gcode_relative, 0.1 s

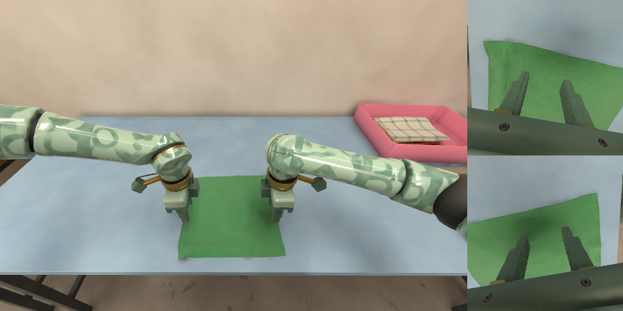R 459 -113 79, 0 -1 -100, -100 -1 0, 44. L 460 129 79, 1 -1 -100, 100 1 1, 42. Base. Head 0 42. Camera 161 0 551, 74 0 -67, 0 -100 0

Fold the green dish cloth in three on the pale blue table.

T1 G91 G1 X-1.1 Y-0.1 Z-8.4
T2 G91 G1 X-2.2 Y1.4 Z-9.3
